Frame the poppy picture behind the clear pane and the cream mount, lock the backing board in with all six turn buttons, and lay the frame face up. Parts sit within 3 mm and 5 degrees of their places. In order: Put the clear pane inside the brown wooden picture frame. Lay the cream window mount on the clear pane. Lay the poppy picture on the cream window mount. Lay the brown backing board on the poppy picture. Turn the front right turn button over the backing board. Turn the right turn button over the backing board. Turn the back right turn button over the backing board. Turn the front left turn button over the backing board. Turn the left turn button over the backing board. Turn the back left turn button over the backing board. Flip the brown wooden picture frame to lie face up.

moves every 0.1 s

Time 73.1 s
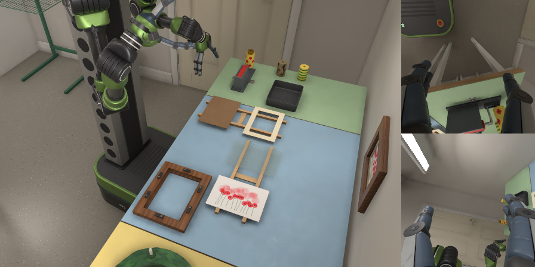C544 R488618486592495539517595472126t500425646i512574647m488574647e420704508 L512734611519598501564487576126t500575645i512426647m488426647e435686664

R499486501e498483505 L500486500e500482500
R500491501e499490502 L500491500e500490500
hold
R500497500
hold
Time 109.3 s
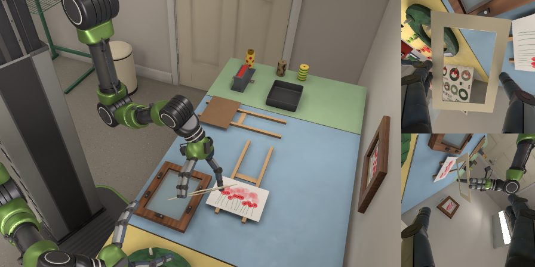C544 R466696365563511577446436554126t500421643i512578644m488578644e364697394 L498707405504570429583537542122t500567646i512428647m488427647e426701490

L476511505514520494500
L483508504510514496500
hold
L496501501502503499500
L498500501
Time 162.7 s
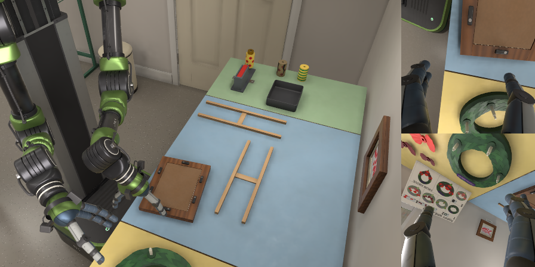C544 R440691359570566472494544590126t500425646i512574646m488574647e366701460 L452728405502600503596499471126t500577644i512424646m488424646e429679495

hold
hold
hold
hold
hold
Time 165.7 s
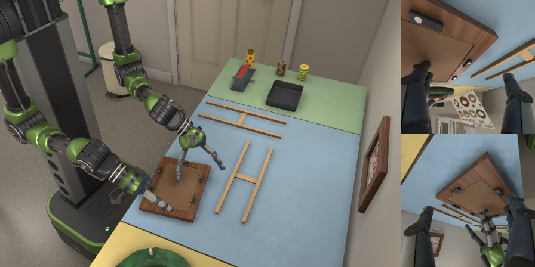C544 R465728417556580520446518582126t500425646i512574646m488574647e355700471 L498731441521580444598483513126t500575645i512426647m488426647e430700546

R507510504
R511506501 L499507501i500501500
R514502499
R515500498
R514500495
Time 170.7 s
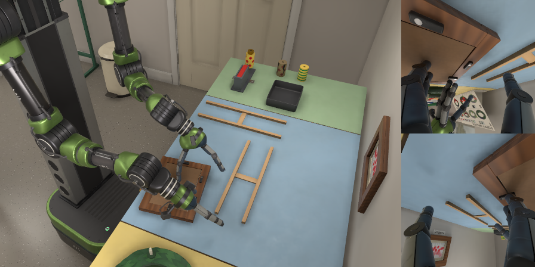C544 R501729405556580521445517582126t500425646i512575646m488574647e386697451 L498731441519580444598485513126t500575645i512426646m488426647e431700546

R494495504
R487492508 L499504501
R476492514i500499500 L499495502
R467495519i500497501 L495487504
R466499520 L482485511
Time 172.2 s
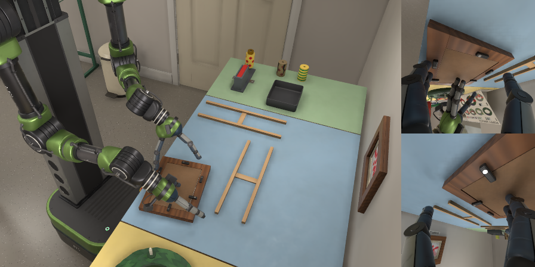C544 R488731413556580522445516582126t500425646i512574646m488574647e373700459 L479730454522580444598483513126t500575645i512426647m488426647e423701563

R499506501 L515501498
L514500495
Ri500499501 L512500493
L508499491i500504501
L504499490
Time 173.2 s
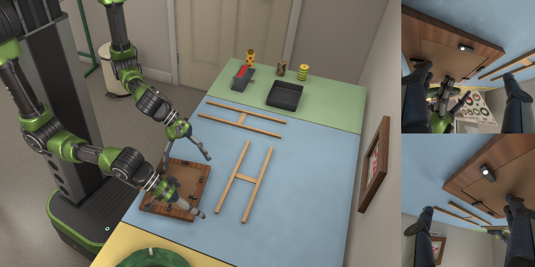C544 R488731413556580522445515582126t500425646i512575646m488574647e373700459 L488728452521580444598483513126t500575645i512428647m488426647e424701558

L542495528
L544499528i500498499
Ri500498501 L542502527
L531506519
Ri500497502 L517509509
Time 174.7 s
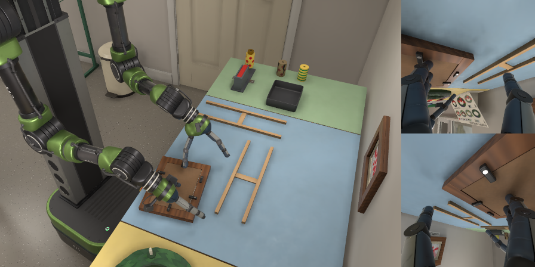C544 R488731413555580522445515582126t500425646i512574647m488574647e373700459 L503730456522580444598483513126t500575645i512429648m488426647e426701555

L511492488
L523489477i500495498
Ri500497501 L532490468i500499499
Ri500497501 L536495464
L538499463i500501500
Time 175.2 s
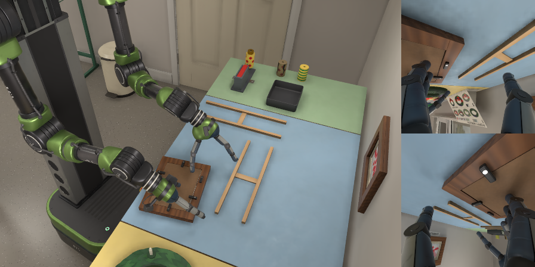C544 R488731413556580522445515582126t500425646i512574647m488574647e373700459 L511727447521580444598483513126t500575645i512425646m488426647e433700545

L536501465
Ri500496501 L526505475
L512508486
L499508495
L490505500
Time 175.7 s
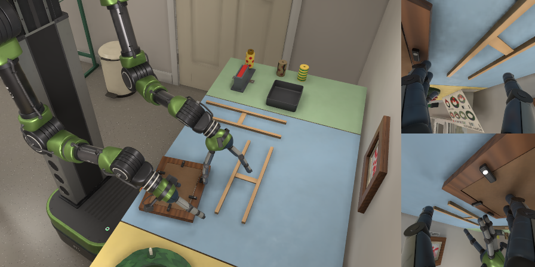C544 R488732413555580522445515582126t500425646i512575646m488574647e373700459 L520729437521580445598483513126t500575645i512426646m488426647e440698535

L485502502
Ri500496502 L484501503
L485501506
L487500508
L491500510i500498499
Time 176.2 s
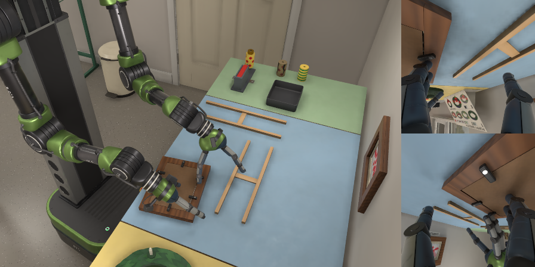C544 R488731413556580522445515582126t500425646i512574646m488574647e373700459 L515730438522580444598483513126t500575645i512428647m488426647e437699538

R499503501 L495499510i500497499
R498493500 L498498507
R498482498 L500495503i500497499
R497472494i500496502 L500489501500500500500
R496469492i500501500 L499483501
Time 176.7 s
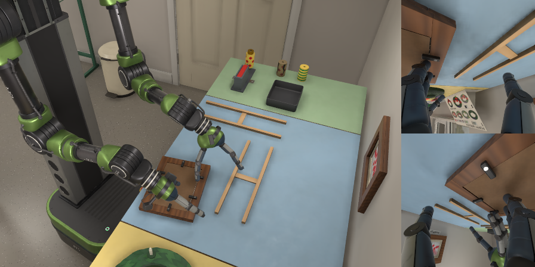C544 R487728412556580521445516582126t500425646i512571648m488574647e373700459 L514729441521580444598483513126t500575645i512425646m488426647e436699540

R496477493i500503499 L499480501i500500501
L499480500i500501500
L499486500
R499498500 Li500501500
hold
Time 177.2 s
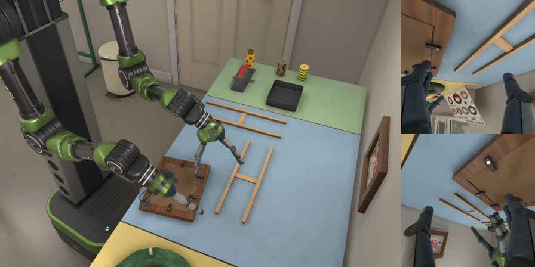C544 R486722410556580521445517582126t500425646i512573647m488574647e374700458 L514723441522580444598483513126t500575645i512426646m488426647e437699539

hold
hold
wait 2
R491497510496501499500t500508500i500492500m500491500 L504501489
R481494520491502498500t500512500i500489500m500488500 L509503476
R468490534485503496500t500511500i500490500m500489500 L515506459
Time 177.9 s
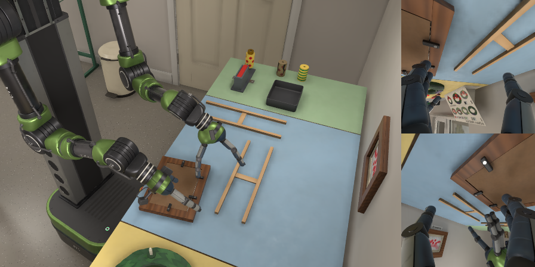C544 R484721413557580517446520582117t500432646i512566648m488566647e371701460 L515723438521580444598483513126t500575645i512426646m488426647e438698537

R459487544481504494500t500510499i500490499m500489499 L517510450
R453486550478504493500t500511499i500490499m500489499 L515518457
R451485552477504492500t500511500i500490500m500489500 L508526471
R451487550476503491500t500512500i500489500m500488500 L495526487
R453490548476502491500t500512500i500488500m500487500 L482521498
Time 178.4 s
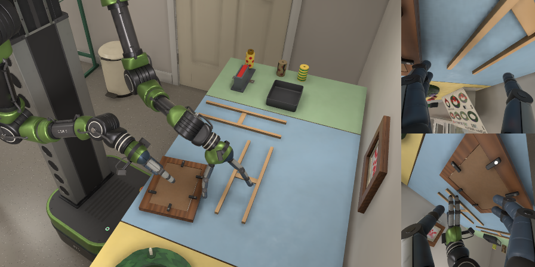C544 R467717431563577490454547575085t500448646i512551647m488550647e342698470 L519731423521580444598483513126t500575645i512426646m488426647e444694525

R456494545476502490500t500512500i500489500m500488500 L469513505
R458498541476501489500t500512500i500488500m500488500 L461507508
R461503537476500487500t500512500i500488500m500488500 L460503508
R464507533477499486500t500505500i500489500m500495500 L463500508
R467511528477498485500t500505500i500495500m500495500 L475491506i500497499
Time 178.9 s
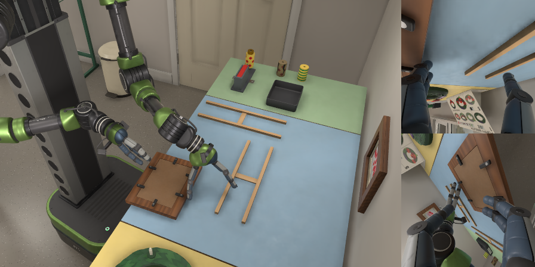C544 R451717446572561466463575556051t500465646i512534647m488533647e321691454 L506734425522580444598483513126t500575645i512428647m488426647e438697531

R470516524477498485500t500502500i500499500m500499500 L489480505
R473521518478497484500t500506499i500498499m500496499 L501470513i500497499
R476526514479497484500t500502500m500499500 L508465524
R479531509479496483500t500505499i500494499m500496500 L510469531i500500499
R482535505479495483500t500499500i500499500m500500501 L509476530i500501500
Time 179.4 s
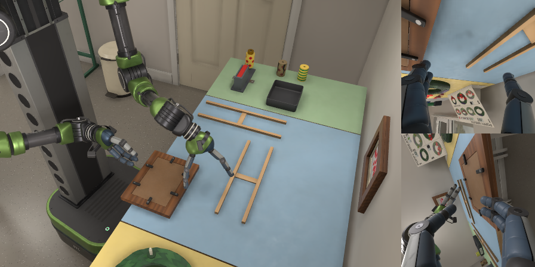C544 R442723453582536455477592531044t500470645i512530646m488530646e326689439 L504725430522580444598483513126t500575645i512425646m488426647e436698535

R485539500480493484500 L506486521
R488541496482493485500m500501500 L503492512
R492537495485493487500 L501497505
R495531495488494490500
R497521497493496494500
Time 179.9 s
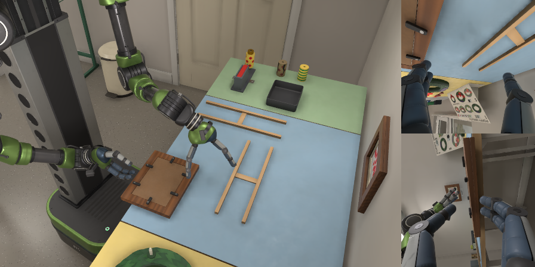C544 R437738452590503457498600503044t500469645i512529646m488530647e331694448 L507720436521580444598483513126t500575645i512426646m488426647e436699538

hold
R499504500
hold
hold
R506500498499501500500 L504497510
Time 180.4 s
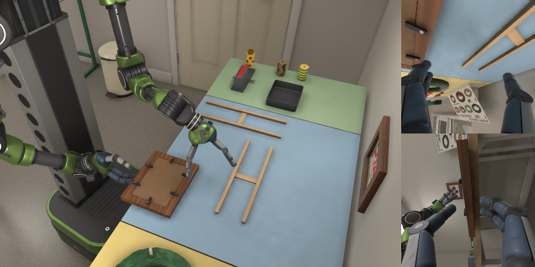C544 R436741451591500459500600500044t500469645i512529646m488530647e333695451 L507720436521580444598483513126t500575645i512426646m488426647e436699538

R513500496 L510494521500499500500
R519499494499502500500 L517491537500498500500
R521499493 L523489548500497500500
R519499493 L526487556500497500500
R517499494t500504500i500497500m500496500 L528486559500497500500
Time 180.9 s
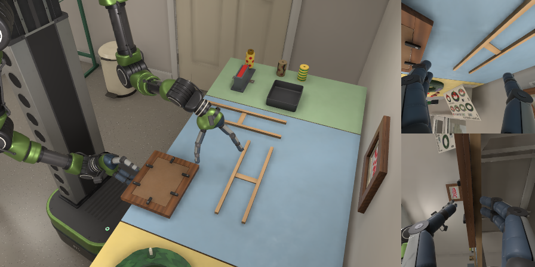C544 R443741448590500457500600499044t500469645i512529646m488530647e335696457 L515717452523580445597483516126t500575645i512426646m488426647e434700544

R512500495i500496500m500495500 L528486559500497500500
Rt500504500m500495500 L527486556500497499500
Rt500504500i500496500m500495500 L522488547500497499500
Rt500504500i500496500m500495500 L517490537
Rt500504500i500496500m500495500 L510494523500498500500
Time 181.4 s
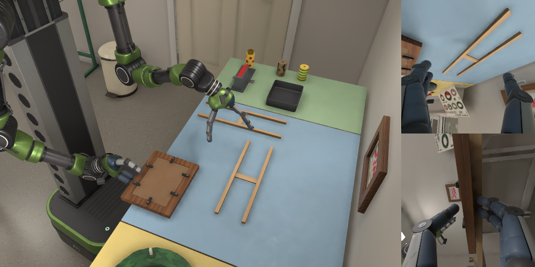C544 R446741447590500457500600499032t500475645i512524646m488523647e337697459 L525712470525580445597483519126t500575645i512426646m488426647e432701550

Rt500504500i500496500m500495500 L505497512
Rt500504500i500496500m500495500
Rt500504500i500496500m500495500
Rt500504500i500496500m500495500
Rt500504500i500496500m500495500
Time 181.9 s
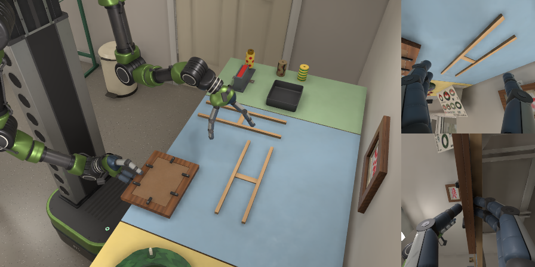C544 R446741447590500457500600499019t500481645i512518646m488516647e337697459 L526712473525580446596483520126t500575645i512426646m488426647e432701550

Rt500504500i500496500m500499500
Rt500504501i500496501
Rt500499500i500496500
Rt500505498i500497499m500494498
Rt500516492i500488494m500485494
Rt500525486i500481490m500478490
Rt500526485i500479490m500477489 L499499501
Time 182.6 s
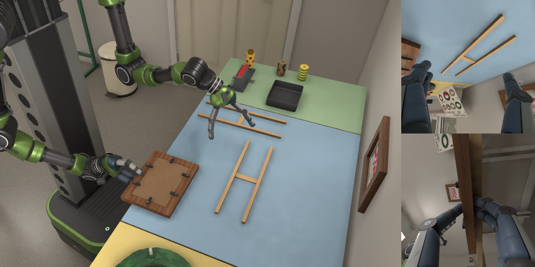C544 R446741447590500457500600500012t500486644i512515646m488514646e337697459 L526712473525580446596483520126t500575645i512426646m488426647e432701550

Rm500477490
Rt500525487
hold
R499497501502500499500
R500494500504500498500
R500490500507500496500
R500487500510500495500
R500485501512500494500
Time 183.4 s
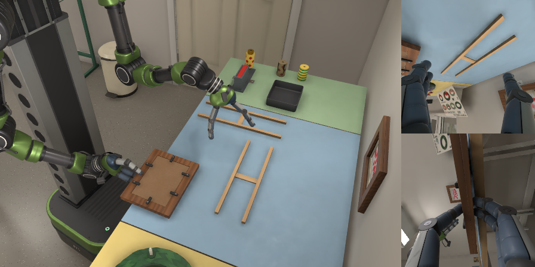C544 R446740447590500457502600504012t500486644i512514646m488515646e336697458 L526712473525580446596483520126t500575645i512426646m488426647e432701550

R500483501513500493500
R500481501514500492500
R500479501516500492500
R500478500518500491500
R500476500521500490500
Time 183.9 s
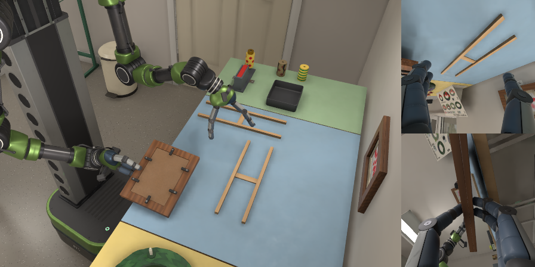C544 R446732447590500457512596526012t500486644i512514645m488515646e333696455 L526711473525580446596483520126t500575645i512426646m488426647e432701550

R500476501522500489500
R500477501523500489500
R501478501523500488500
R501480501523500488500
R501481501524500488500
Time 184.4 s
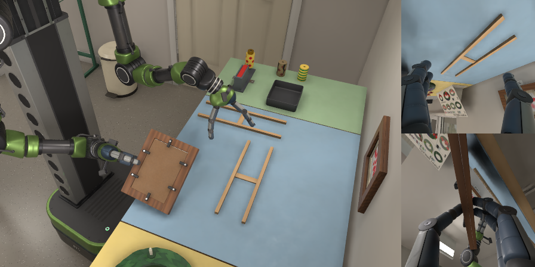C544 R447724447590500457526580554012t500486644i512514645m488515646e332695452 L526712473525580446596483520126t500575645i512426646m488426647e432701550

R501483502524500489500
R501484502524500489500
R501485501523500489500
R501487501523500489500
R501488501523500489500
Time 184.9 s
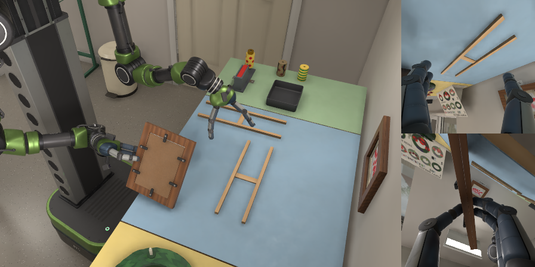C544 R447718447590500457535557574012t500486644i512514645m488515647e332694449 L526712473525580446596483520126t500575645i512426646m488426647e432701550

R501490502524499489500
R501492502524499489500
R501494502524499489500t500524487m500476488
R501495502524500489500
R501496502524500489500
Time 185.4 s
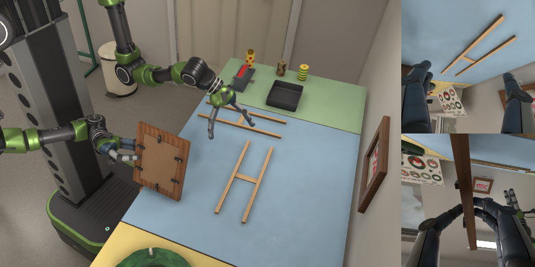C544 R448715447591500458542521589011t500486643i512514645m488515647e332694448 L526712473525580446596483520126t500575645i512426646m488426647e432701550

R501497502524500490500
R501498502523499490500
R501499501523499490500
R501501501523499490500t500523488
R500502501524500490500
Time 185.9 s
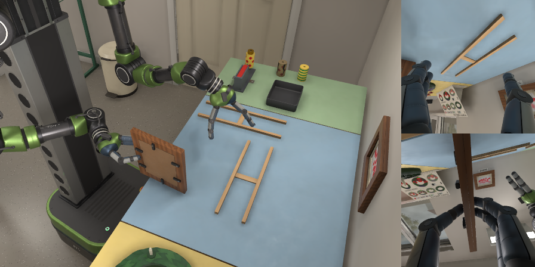C544 R449715448591500458542486590011t500486643i512515646m488515647e331694448 L526712473525580446596483520126t500575645i512426646m488426647e432701550

R500503502524500489500
R500505502524500489500
R500506502524499490500
R500509502524499490500
R500510502523499490500t500522489i500478489
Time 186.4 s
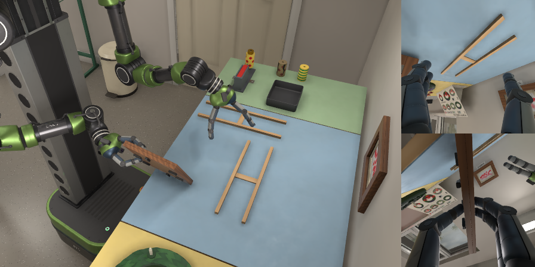C544 R449717448591500458537451579011t500486643i512515646m488515647e329693447 L526712473525580446596483520126t500575645i512426646m488426647e432701550

R500511502523500490500
R500512502523499490500
R500513501524499490500
R499514501524499490500
R499515501524499490500
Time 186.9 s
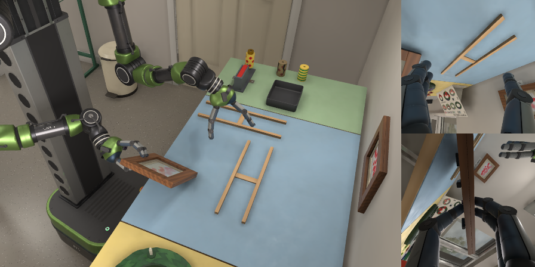C544 R450722449591500458527424559011t500486643i512515646m488514646e326692448 L526712473525580446596483520126t500575645i512426646m488426647e432701550

R499516501523500491500
R500517502523500491500
R499517501522499491500
R499518501521499491500
R499518501520499491500
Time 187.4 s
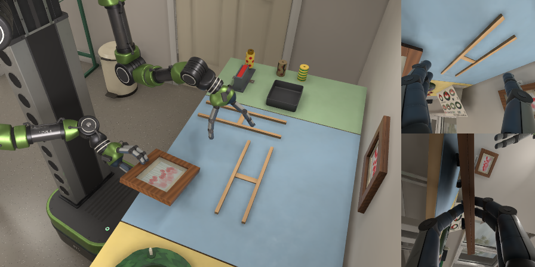C544 R450728449591500458516407534011t500486643i512515646m488514646e323691451 L526712473525580446596483520126t500575645i512426646m488426647e432701550

R499517501518499492500
R499516501515499493500
R499514501513500494500
R499513501512500495500
R500511501510500496500
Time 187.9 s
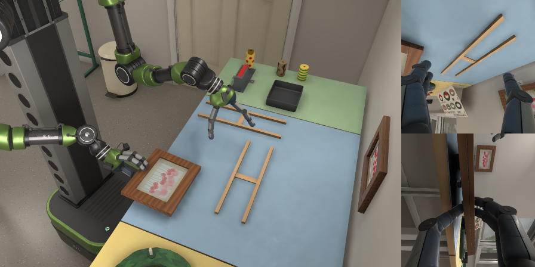C544 R450736449591500458504401510011t500486643i512515646m488514646e321690454 L526712473525580446596483520126t500575645i512426646m488426647e432701550

R499510501508499497500
R500508501507499497500
R499505501505499498500
R499503500
hold
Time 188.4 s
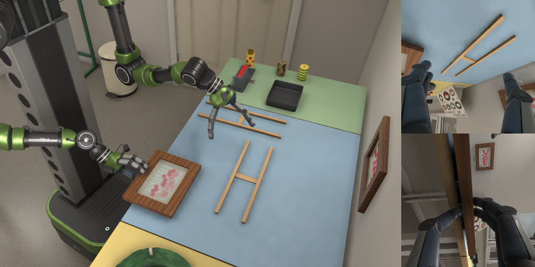C544 R450739449591500459500400501012t500485644i512514645m488514646e320690456 L526712473525580446596483520126t500575645i512426646m488426647e432701550

hold
hold
R500500501t500518493i500484493m500482493
R500501501t500506498i500494498m500494498
Rt500499500i500501500m500501500
R498500502t500498500i500502500m500502500
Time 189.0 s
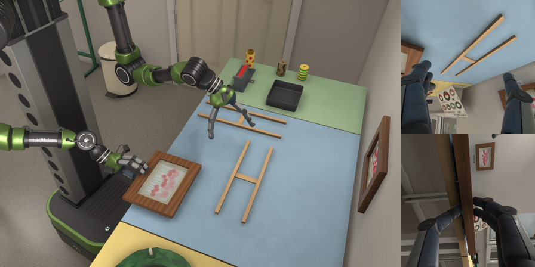C544 R450740449591500459500400501015t500483644i512516646m488515646e320690456 L526711473525580446596483520126t500575645i512426646m488426647e432701550

R491500505t500497500i500503500m500503500
R483500508501501500500t500497500i500504500m500504500
R479497507502501503500t500491500i500508500m500509500
R481493505503501507500t500493500
R488490501505500512500t500494501i500506501
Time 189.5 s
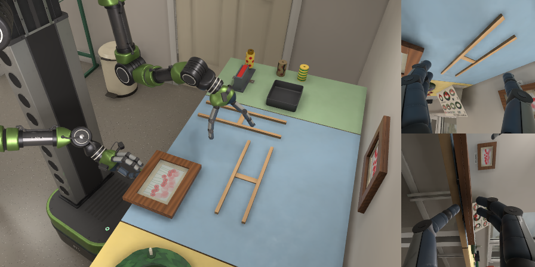C544 R444739451591505458505400498031t500475645i512523646m488524646e317688451 L526712473525580446596483520126t500575645i512426646m488426647e432701550

R493488498507500515500m500503500
R498487496508500517500
R499486496508500518500
R500486495507499517500
R503487494507499515500
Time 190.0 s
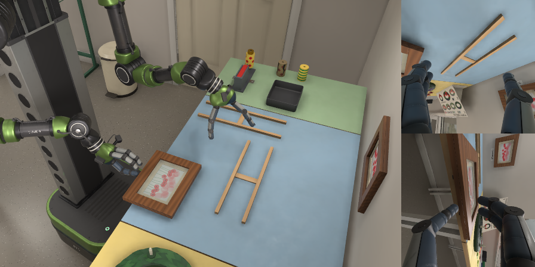C544 R443734449587530460527405488035t500473645i512525647m488526646e315687457 L526712473525580446596483520126t500575645i512426646m488426647e432701550

R511491491505499510500
R520494488
R526497487
R529499486500500501500
R529499487
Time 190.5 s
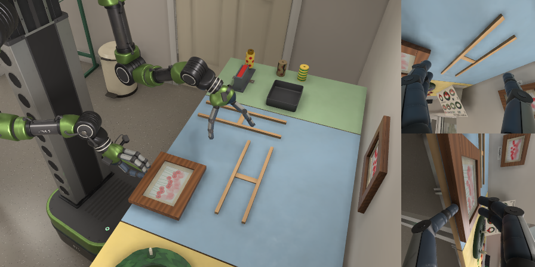C544 R451733444585537462534407484036t500473646i512525647m488526646e322692466 L526711473525580446596483520126t500575645i512426646m488426647e432701550

R525500489
R517499493
R509499496
hold
hold
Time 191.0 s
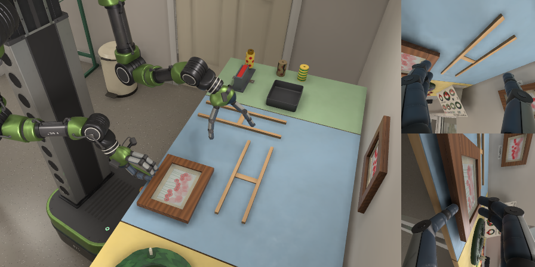C544 R456733442585537462534407484036t500473646i512525647m488526646e329695468 L526711473525580446596483520126t500575645i512426646m488426647e432701550

hold
hold
R494495503
R486490506
R477481510
R471473512t500496500i500504500m500504500
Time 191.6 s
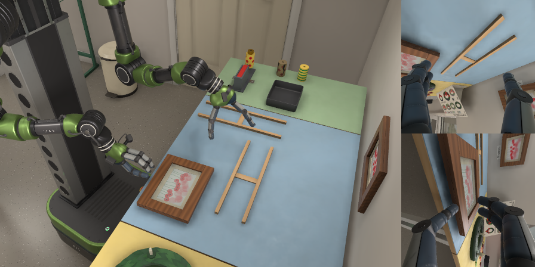C544 R452729444585538462534407484036t500473646i512526647m488526646e326693467 L526712473525580446596483520126t500575645i512426646m488426647e432701550

R471466513t500488500i500513500m500513500
R474464511t500480500i500521500m500520500
R480467509t500475500i500526500m500525500
R486473506t500473500i500527500m500527500
R491483504t500472500i500523500m500526500
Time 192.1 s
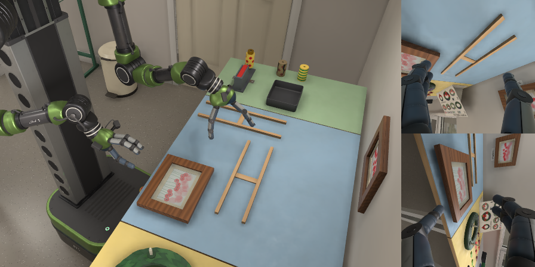C544 R444718447585538462534407484089t500446646i512553648m488552647e317689463 L526712473525580446596483520126t500575645i512426646m488426647e432701550

Rt500480500i500518500m500521500
Rt500488499i500513499
R499498501i500508499m500506499
hold
hold
